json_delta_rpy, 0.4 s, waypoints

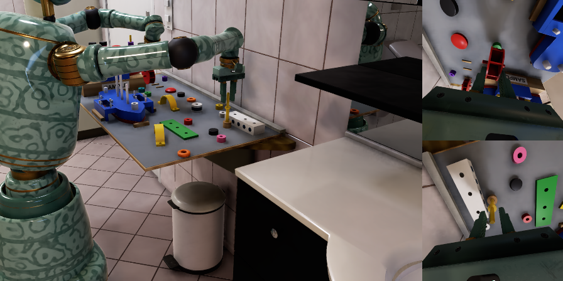R 633 -336 885, 0 1 -100, -99 10 0, 28. L 592 157 906, 5 38 -92, -99 12 0, 27. Base. Camera -289 -1381 1331, 58 71 -40, 78 -62 2

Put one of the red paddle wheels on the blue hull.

{"right": {"position": {"x": 0.0, "y": 0.0, "z": 0.1}}, "left": {"position": {"x": -112.2, "y": -120.3, "z": 20.8}, "rotation": {"roll": -0.2, "pitch": 0.3, "yaw": 0.1}, "grip": 0.22}, "base": {"forward": 0.1, "left": 0.3, "turn_left": 0.0}}
